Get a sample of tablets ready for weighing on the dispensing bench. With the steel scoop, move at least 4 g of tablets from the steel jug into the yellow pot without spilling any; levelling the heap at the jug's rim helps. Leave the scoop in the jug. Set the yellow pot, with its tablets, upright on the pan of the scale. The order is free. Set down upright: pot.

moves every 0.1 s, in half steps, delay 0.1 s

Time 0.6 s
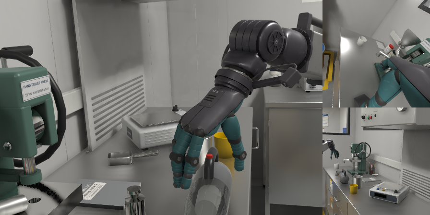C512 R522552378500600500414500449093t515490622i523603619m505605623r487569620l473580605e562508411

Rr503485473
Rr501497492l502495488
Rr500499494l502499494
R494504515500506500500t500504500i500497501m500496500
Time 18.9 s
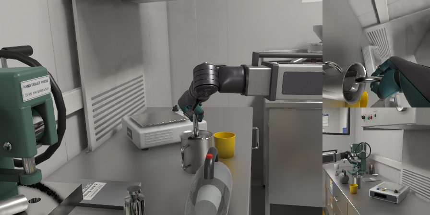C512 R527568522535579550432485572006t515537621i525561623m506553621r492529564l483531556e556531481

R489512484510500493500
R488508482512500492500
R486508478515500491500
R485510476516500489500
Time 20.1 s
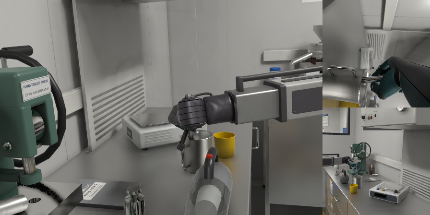C512 R521572512545557569429477566004t515537621i523561622m506552620r492529564l483531556e544546465

Rt501509496i500495499
Ri500499500
hold
hold
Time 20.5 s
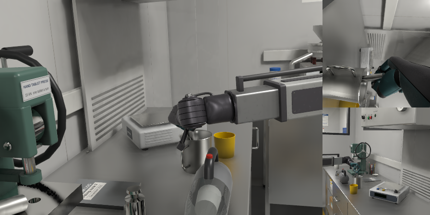C512 R521572512545557569429477566000t517544619i523555621m506552620r492529564l483531556e544546465

hold
hold
Rt500505498
hold
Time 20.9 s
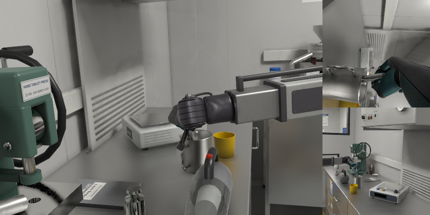C512 R521572512545557569429477566000t517544618i523555621m506552620r492529564l483531556e544546465

hold
hold
hold
hold
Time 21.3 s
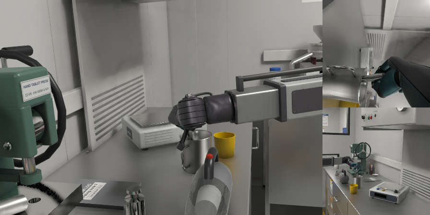C512 R521572512545557569429477566000t516544619i523555621m506552620r492529564l483531556e544546465

hold
hold
hold
hold
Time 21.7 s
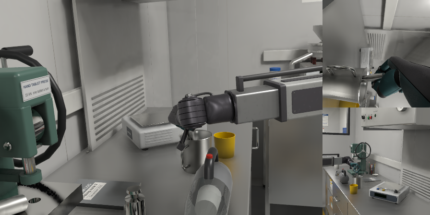C512 R521572512545557569429477566000t516544619i523555621m506552620r492529564l483531556e544546465

hold
hold
hold
hold
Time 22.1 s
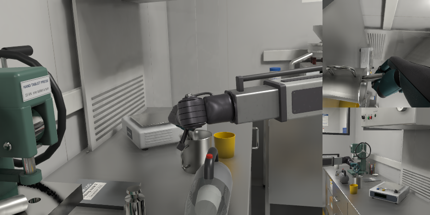C512 R521572512545557569429477566000t516544619i523555621m506552620r492529564l483531556e544546465

hold
hold
hold
hold
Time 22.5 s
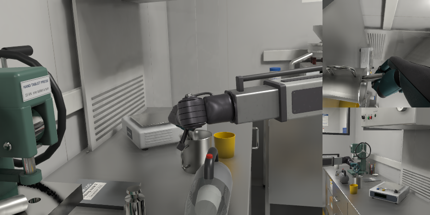C512 R521572512545557569429477566000t516544619i523555621m506552620r492529564l483531556e544546465

hold
hold
hold
hold
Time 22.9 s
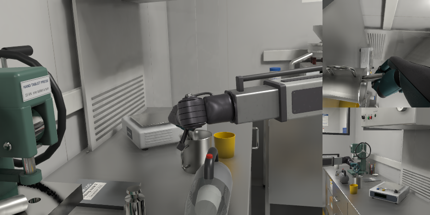C512 R521572512545557569429477566000t516544619i523555621m506552620r492529564l483531556e544546465

hold
hold
hold
hold
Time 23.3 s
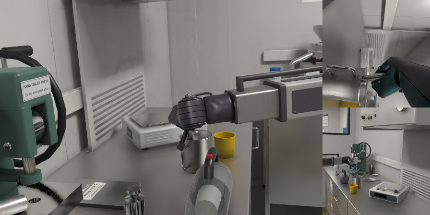C512 R521572512545557569429477566000t516544619i523555621m506552620r492529564l483531556e544546465

hold
hold
hold
hold
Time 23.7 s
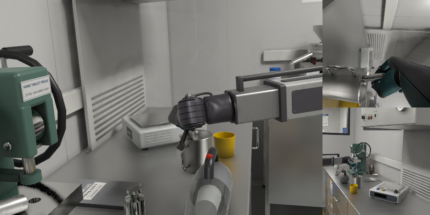C512 R521572512545557569429477566000t516544619i523555621m506552620r492529564l483531556e544546465

hold
Rt500498500i500503501m500505501r499500503l501499504
Rt499486503i501512502m500514503r499501510l501499508
Rt499479503i501513501m500519502l499501513
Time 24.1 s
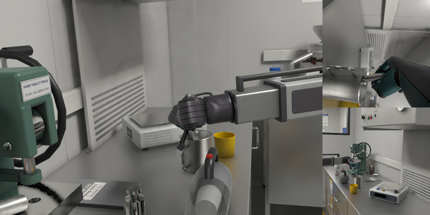C512 R521572512545557569429477566000t516543619i523557622m506555621r492529566l483531558e544546465

Rt499480503i501513501m500515502
Rt499489501m500508500r500501503
Rt500496500m500503500r500501503
Rl501501502
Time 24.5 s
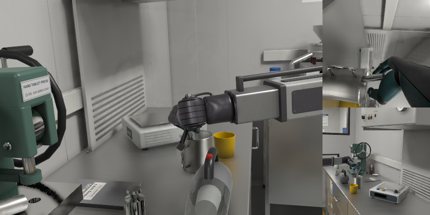C512 R521572512545557569429477566035t515522622i524572623m506572623r492530576l482532569e544546465

Ri500501500
Rr500501501
R498496499
R494480493l500500501
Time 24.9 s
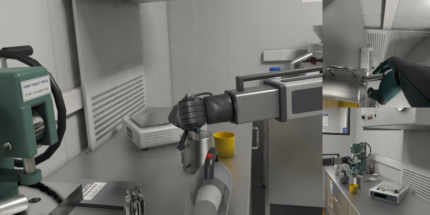C512 R521572512545557569429477566036t515522622i524573623m506573623r492531578l482532570e544546465

R491462490
R490450487
R489450484
R490458487
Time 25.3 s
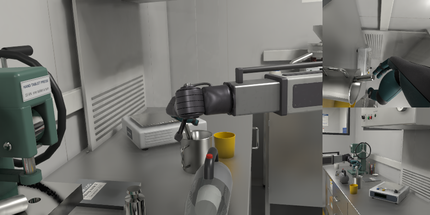C512 R519564510545557569429477566036t515522622i524573623m506573623r492532578l482532571e543540464

R493470490
R496484494
hold
hold
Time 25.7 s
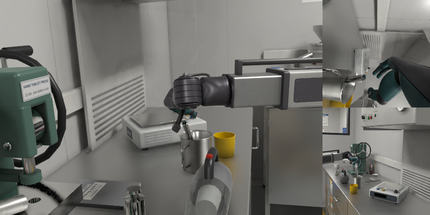C512 R518558508545557569429477566036t515522622i524573623m506573623r492532578l482532571e541535462

hold
hold
hold
R499502502
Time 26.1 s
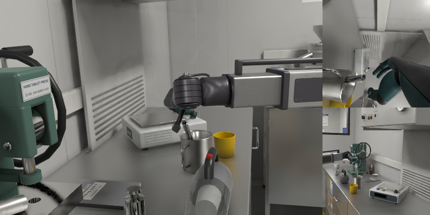C512 R518558508545557569429477566036t515522622i524573623m506573623r492532578l482532571e541535462

hold
hold
hold
hold
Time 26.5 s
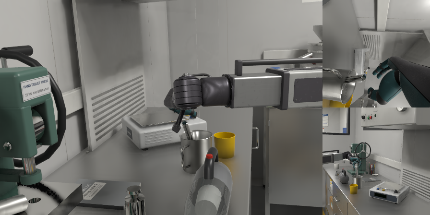C512 R518558509546557569429477566036t515522622i524573623m506573623r492532578l482532571e541535462

hold
hold
hold
hold
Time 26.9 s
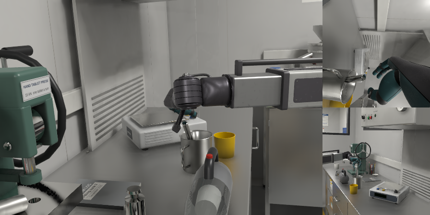C512 R518558509545557569429477566036t515522622i524573623m506573623r492532578l482532571e541535462

R496498498497500501500
R489488495490498507500
R483478495481494513500
R481480494474492519500
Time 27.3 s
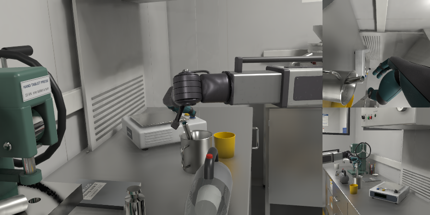C512 R517557508543561566429478567036t515522622i524573623m506573623r492532578l482532571e541533462

R480486496472492523500
R482492496476492520500
R486496498480494515500
R490500498487496510500
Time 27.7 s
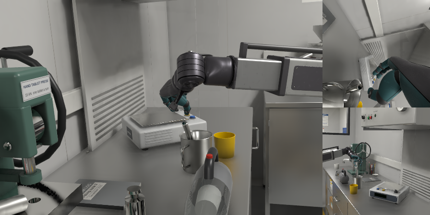C512 R513555507529578556428480566036t515522622i524573623m506573623r492532578l482532571e544524466

hold
hold
hold
hold
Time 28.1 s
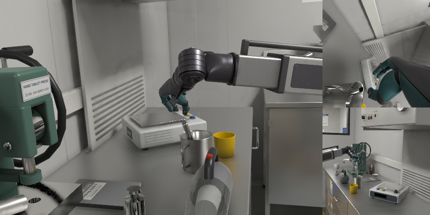C512 R512555506526581553428480566036t515522622i524573623m506573623r492532578l482532571e545522468

Rt515507501i501511500m500505501r499500501
Rt539524495i502535493m500525502r498507515l500501502
Rt549544480i503554480m499547496r493546539l492519525
Rt535558464i502551472m498564477r493584529l481557530
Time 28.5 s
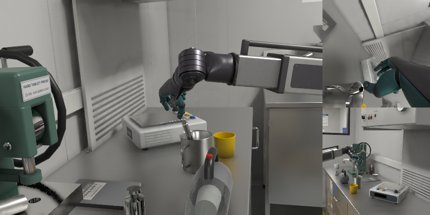C512 R512555506526581553428480566040t533529623i525588623m506582624r491533583l482532571e545522468

Rt502560457m498546477r494592500l480575511
Ri500512488l484565486
Rt486520485i499501499m500510490l495529486
Rt494506495i499495505m500503497r499510491l500512490
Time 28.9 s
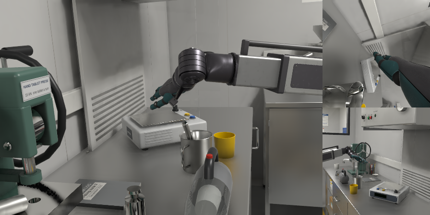C512 R512555506526581553428480566028t563598578i527638595m504643603r483629605l461606594e545522468

Rt501499501i498477514m500488509r500498501l501502498
Rt503496503i498466515m500466517r502479511l503491506
Rt503495505i498462508m500457513r503461514l505473512
Rt506494504m500466506r503463508l506468510
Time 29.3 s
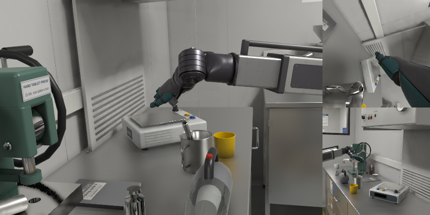C512 R512555506526581553428480566008t558602576i525616609m504632611r483629604l461614588e545522468

Rt506496502m500481501r502472501l504473503
Rt504497501i500494498m500489499
Rr500494499l501493499
hold
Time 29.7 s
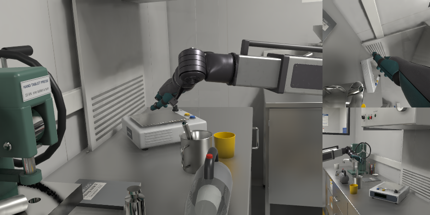C512 R512555506526581553428480566000t564596579i524590610m505595616r487588611l466578597e545522468

Ri500497500m500496500r500497499l501497499
R494500499493498506500i499487498m500485498r501486497l502489498
R487500499481494513500i499485497m500483497r501484497l502487497
R483502499473492521500i499485496m500484496r501484496l502488497
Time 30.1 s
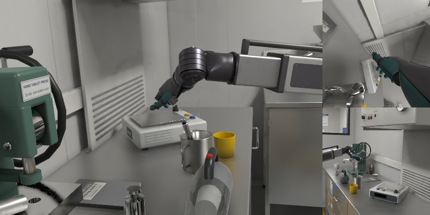C512 R511555506523583550428481566000t565595580i523581609m505584615r487578609l469570595e545521468

R481502498470492524500i499486495m500485494r501485494l501488495
R480502496470492524500i499486494m500485493r501486493l501489495
R480502496470492524500i499487493m500486492r501487492l501490494
R480504496470492524500i500489492m500487491r500488491l501490493
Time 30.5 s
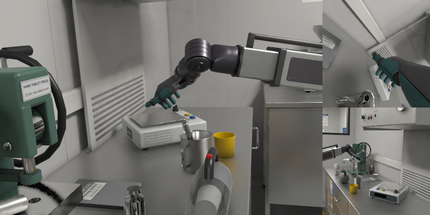C512 R507556505506595532427483566000t565595580i522562602m505564607r488559602l470555589e550518475

R480502496470492524500i500489491m500488490r500488490l501491492
R480502496470492524500i500488489m501487488r501488488l502490491
R482502496470492524500i500488488m500487487r501488487l501490490
R483504495469492526500i500489487m500488485r500489486l501491489
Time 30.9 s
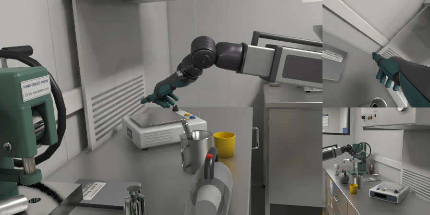C512 R502557503488599510426485565000t565595580i522547590m505547594r489543588l472542579e554517483

R481504494467492525500i500501500m500501500r500501500l500501500
R481502494468492523500t498501500i500501500m500501500r500501500l500501500
R481502494470494524500t497502500i500500499m500500499r500500499l500501500
R484502493470494524500t495502499i500499498m500499498r500499498l500500499
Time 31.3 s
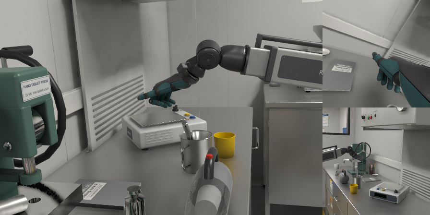C512 R497557501472595486424487564000t564596580i522543584m505543588r489539583l473539575e559519491

R482502492468494523500t495502499i500499497m500499497r500499498l500500499
R482502492467494525500t496502499i500499497m500499496r500499497l500500499
R482500492469494526500t496502499i500498496m500498495r500499496l500499498
R484500493470496524500t496502499i500499496m500498495r500499496
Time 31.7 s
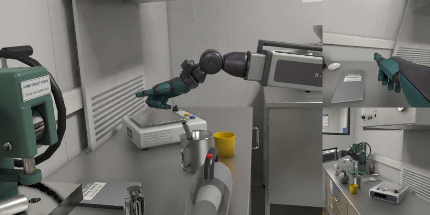C512 R494557499459585467424488564000t559598579i522541581m505541584r489537580l473539573e562524498

R484500491468496523500i500499496m500499495r500499496l500499498
R483500490468496523500i500499496m500499495r500499496l500499498
R483500490468496523500t499500500i500499496m500499495r500499496
R484500491471498522500i500499496m500499495r500499496l500499498
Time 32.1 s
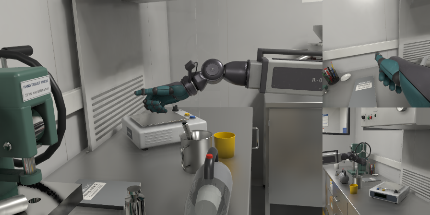C512 R490555497447567448424489564000t555600578i522540576m505539578r489536574l473537571e563530503

R488498493474498519500i500499496m500499495r500499496
R491498496484500512500i500499496m500499495r500499496l500499498
Ri500499496m500499495r500499496
Ri500499496m500499495l500499498
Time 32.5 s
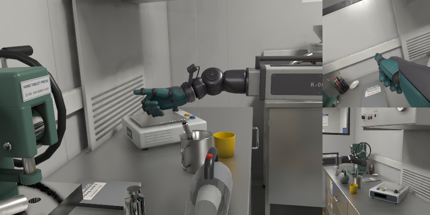C512 R487554495439548437425491565000t554600578i522537573m505536575r489534571l473536568e564537505

R499502497i500499496m500500495r500500496
Ri500500496m500500495r500500496l500500498
Ri500500496m500500495l500500498
Ri500500496r499500496
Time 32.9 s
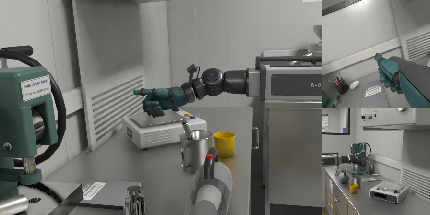C512 R487554495439548437425491565000t554600578i521536571m505534572r489533570l473536567e564537505

Ri500500496m500500495
Ri500500496r500500496l500500498
Ri500500496m500500495r500500496
Ri501500496m500500495r500500496
Ri501500496r500500496l500500498
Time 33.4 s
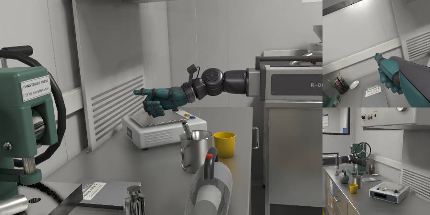C512 R487554495439548437425491565000t554600578i521534568m505532569r489531567l473535566e564537505

Ri500500496m500500495r500500496
Ri500500496m500500495r500500496
Ri500500496r500500496l500500498
Ri500500496m500500495r500500496
Ri500500496m500501495r500500496
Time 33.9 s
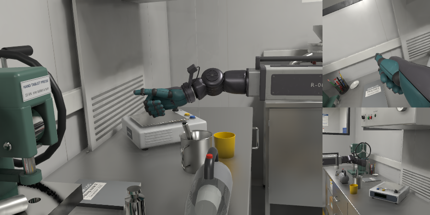C512 R487554495439548437425491565000t554600578i522532565m505530565r489530564l473535565e564537505

Ri500500496m500501495r500500496l500500498
Ri500500496m501501495r500500496
Ri500501496r500500496
Rm500501495r500500496l500500498
Rm500501495r500501496
Rm500501495r500501496
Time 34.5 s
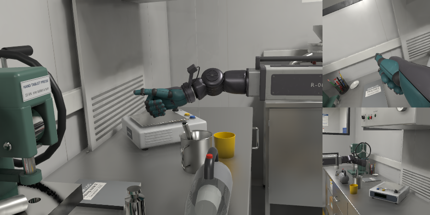C512 R487554495439548437425491565000t554600578i521530562m505528561r489528560l473534565e564537505

Rm500501495l500500498
Rr499501496
hold
Rr500501496l499500498
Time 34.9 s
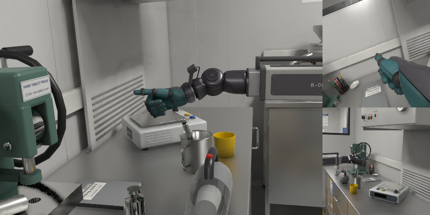C512 R487554495439548437425491565000t554600578i521530562m505527557r489527558l474534564e564537505

Rr500501496
Rr500501496
Rr500501496l500500498
Rr500501496
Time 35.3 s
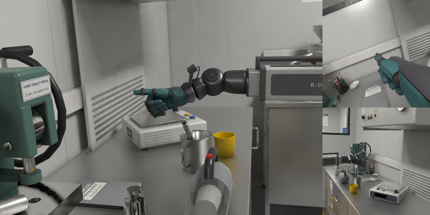C512 R487554495439548437425491565000t554600578i521530562m505527557r489526556l473533563e564537505

hold
Rr500501496l500500498
hold
Rr500501496l500500498
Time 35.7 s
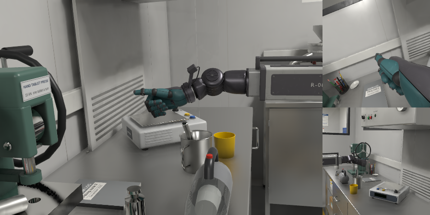C512 R487554495439548437425491565000t554600578i521530562m505527557r489525553l473533563e564537505

Rl500500498
Rr499501496
Rl500500498
Rr500501496
